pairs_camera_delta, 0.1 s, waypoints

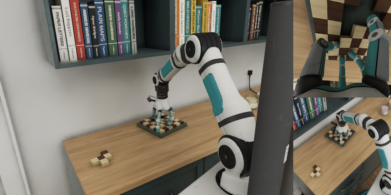R 97 138 1208, 9 93 35, 99 -4 -13, 37, tips 0 -25 146, 91 -29 144, 16 23 146, -16 22 147, -91 -29 144. Base. Camera 564, -4 -95 -32

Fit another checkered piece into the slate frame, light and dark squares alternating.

position x=+0 y=+0 z=+0 rotation rx=+0.1 ry=+0.0 rz=-0.2 grip=+10 thumb thumb_x=+0 thumb_y=-6 thumb_z=+0 index index_x=+14 index_y=-5 index_z=-8 middle middle_x=+2 middle_y=+2 middle_z=+0 ring ring_x=-3 ring_y=+4 ring_z=-1 little little_x=-14 little_y=-5 little_z=-9 | base forward=+0 left=+0 turn_left=+0.0
